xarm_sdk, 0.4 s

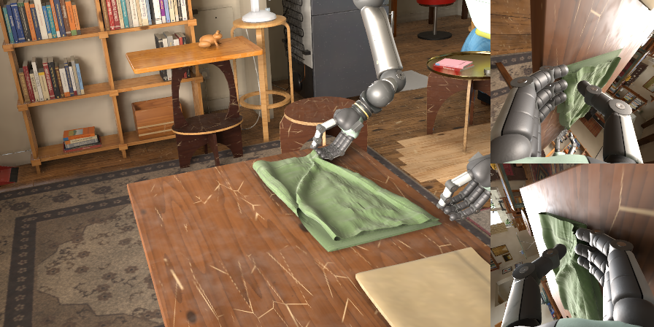R 442 -317 820, 82 1 -57, -57 -3 -82, 11, tips 0 -17 145, 23 14 147, 0 11 145, -23 14 146. L 308 124 823, 72 -17 -67, 69 19 70, 13, tips 0 16 145, 23 -15 146, 0 -15 146, -23 -15 146. Base. Camera 1026 1182 1509, -21 -89 -41, -96 27 -8
right.set_servo_cartesian([442.4, -317.0, 820.4, -124.6, -0.9, -88.7])
right.set_gripper_position(74)
right.move_thumb(0.0, -17.3, 145.2)
right.move_index(23.0, 14.3, 146.7)
right.move_middle(0.0, 11.4, 144.9)
right.move_ring(-23.0, 14.4, 146.5)
left.set_servo_cartesian([308.0, 123.8, 823.1, 134.0, 14.9, 90.7])
left.set_gripper_position(90)
left.move_thumb(0.0, 16.4, 144.9)
left.move_index(23.0, -14.8, 146.4)
left.move_middle(0.0, -14.7, 146.2)
left.move_ring(-23.0, -15.0, 146.4)
base.move(0.0, 0.0, 0.0)

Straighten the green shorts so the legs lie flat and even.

right.set_servo_cartesian([435.6, -316.6, 831.8, -132.0, -0.8, -88.6])
right.set_gripper_position(191)
right.move_thumb(0.0, -23.0, 144.7)
right.move_index(23.0, 22.3, 146.7)
right.move_middle(0.0, 22.4, 146.9)
right.move_ring(-23.0, 22.4, 146.4)
left.set_servo_cartesian([300.8, 123.1, 833.8, 140.6, 12.8, 90.9])
left.set_gripper_position(185)
left.move_thumb(0.0, 23.7, 144.8)
left.move_index(23.0, -22.1, 146.5)
left.move_middle(0.0, -21.6, 146.3)
left.move_ring(-23.0, -21.8, 146.5)
